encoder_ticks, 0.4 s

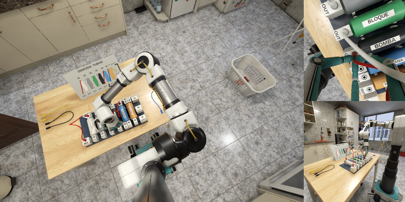R joints 104 1 -120 104 -84 59 -27, 331 115 108, 0 0 -100, 58 -82 0, 2, tips 0 -9 199, 7 4 200, -4 5 199. Torso joints 386. Base. Camera 42 -28 1125, 32 -16 -93, -44 -90 0
3226,2061,684,3233,1091,2714,1737,2,0,-9,199,7,4,200,-4,5,199,386,0,0,2048

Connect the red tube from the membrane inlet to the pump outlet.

3196,2052,662,3212,1067,2700,1737,0,0,0,197,-5,-3,195,4,-3,196,385,0,0,2048
